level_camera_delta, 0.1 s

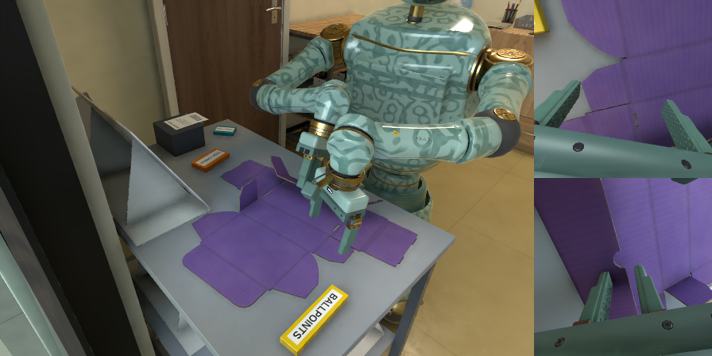R 97 490 717, -28 90 -33, -60 -43 -68, 29. L 127 484 542, -10 99 4, -42 -8 90, 101. Base. Camera 534, 0 55 83, 100 0 0

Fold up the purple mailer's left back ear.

R500506501501500500501 L500505499501473495505 B500500500
